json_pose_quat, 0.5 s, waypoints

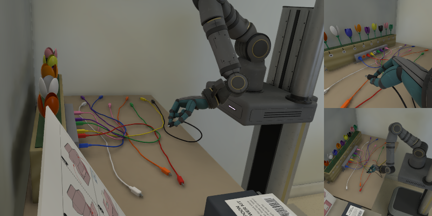R 426 199 105, 64 42 -65, 55 -84 0, 1, tips 14 30 105, 13 49 106, 6 37 53. Base. Camera 740 908 413, -34 -88 -33, -94 33 10
{"arm": {"position": [0.426, 0.199, 0.105], "rotation": [0.122, -0.870, -0.259, -0.402], "gripper": 0.001, "thumb": [0.014, 0.030, 0.105], "index": [0.013, 0.049, 0.106], "middle": [0.006, 0.037, 0.053]}, "base": [0.000, 0.000, 0.000]}

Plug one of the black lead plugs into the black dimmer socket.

{"arm": {"position": [0.543, 0.049, 0.092], "rotation": [0.059, -0.899, -0.124, -0.416], "gripper": 0.000, "thumb": [0.015, 0.042, 0.100], "index": [0.015, 0.037, 0.101]}}
